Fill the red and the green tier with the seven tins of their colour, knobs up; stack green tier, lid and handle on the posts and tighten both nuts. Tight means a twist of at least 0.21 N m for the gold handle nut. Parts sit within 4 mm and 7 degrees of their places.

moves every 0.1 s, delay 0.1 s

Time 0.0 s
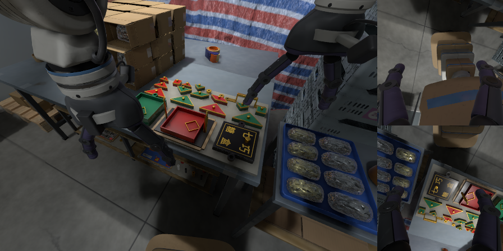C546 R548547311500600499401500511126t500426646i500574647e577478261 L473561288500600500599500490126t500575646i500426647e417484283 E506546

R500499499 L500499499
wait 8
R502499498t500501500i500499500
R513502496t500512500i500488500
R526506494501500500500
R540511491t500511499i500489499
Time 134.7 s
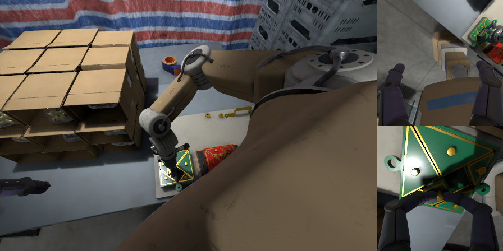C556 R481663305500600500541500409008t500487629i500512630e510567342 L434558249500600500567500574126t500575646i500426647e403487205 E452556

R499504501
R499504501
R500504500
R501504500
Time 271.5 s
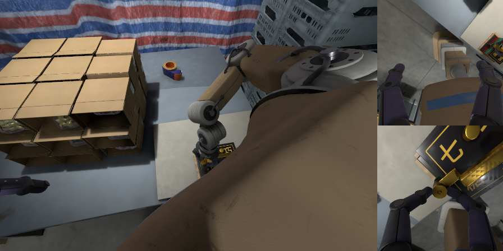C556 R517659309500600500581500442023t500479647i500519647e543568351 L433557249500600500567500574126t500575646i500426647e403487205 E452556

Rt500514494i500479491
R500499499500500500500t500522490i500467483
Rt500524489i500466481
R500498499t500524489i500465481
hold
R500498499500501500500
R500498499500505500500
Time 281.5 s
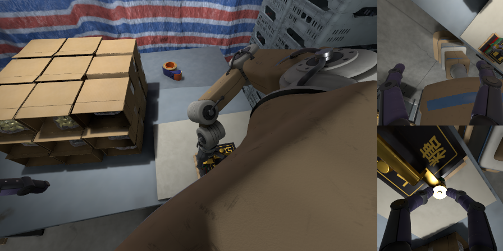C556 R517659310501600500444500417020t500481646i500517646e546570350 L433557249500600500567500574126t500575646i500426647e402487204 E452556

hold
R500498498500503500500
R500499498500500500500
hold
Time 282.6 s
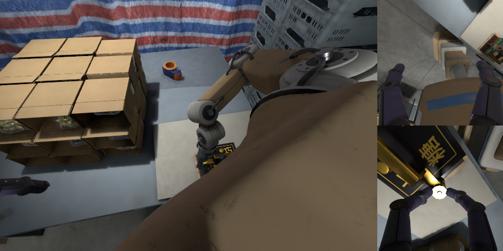C556 R517659309501600500443500418022t500479646i500518647e546570350 L433558249500600500567500574126t500575646i500426647e402487205 E452556

Ri500504500
hold
Ri500503500
hold
R499492499500498500500i500502500
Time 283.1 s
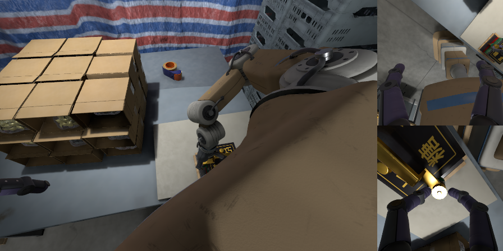C556 R517659309501600500442500418030t500476646i500523647e546570350 L433558249500600500567500574126t500575646i500426647e402487205 E452556

R496481499501494500500e485487507
R486474500501489501500t500488500i500512500e469476509
R471474503500485500500t500476500i500524500e456467508
R457476506500483499500e449462504
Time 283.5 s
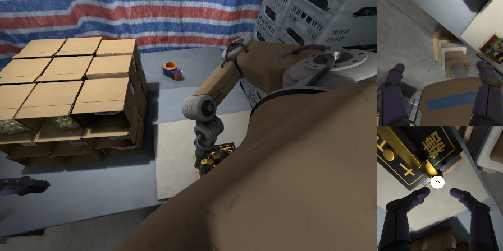C556 R513652310499600500452500412042t500470646i500529647e539565352 L433558249500600500567500574126t500575646i500426647e402487205 E452556

R448476508500481499500e450461498
R451479507500481500500e463471495
R460484506500485500500
R475490504500490500500
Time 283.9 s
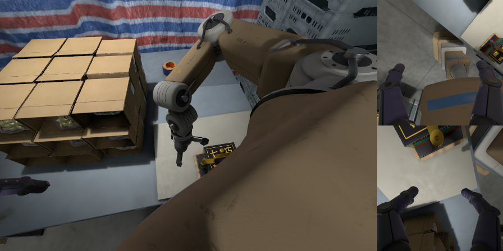C556 R493643314500600500477500403078t500452646i500547647e521550353 L434557249500600500567500574126t500575646i500426647e403487205 E452556

R490494501
hold
hold
R500499499
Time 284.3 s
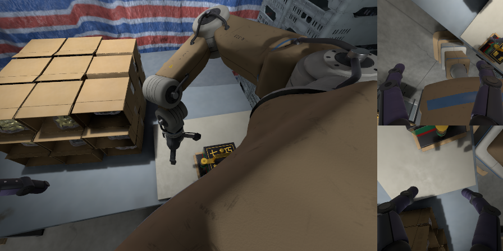C556 R489641314500600500483500402079t500452646i500547647e517548352 L434557249500600500567500574126t500575646i500426647e403487204 E452556

hold
hold
hold
hold
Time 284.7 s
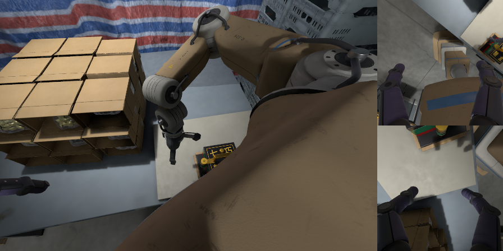C556 R489641314500600500482500402079t500452646i500547647e517548352 L434557249500600500567500574126t500575646i500426647e403487204 E452556

hold
hold
hold
hold
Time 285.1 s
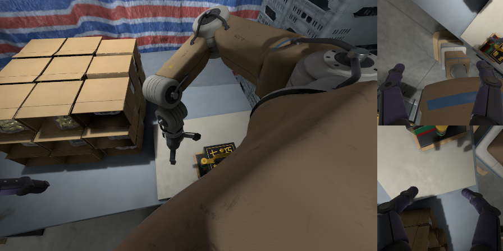C556 R489641314500600500482500402079t500452646i500547647e517548352 L434557249500600500567500574126t500575646i500426647e403487204 E452556

hold
hold
hold
hold
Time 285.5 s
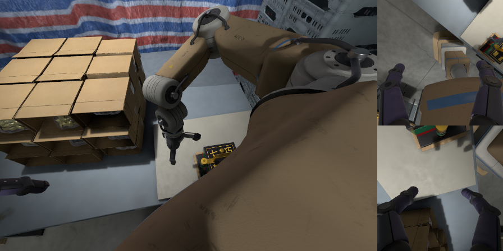C556 R489641314500600500482500402079t500452646i500547647e517548352 L434557249500600500567500574126t500575646i500426647e403487204 E452556

done
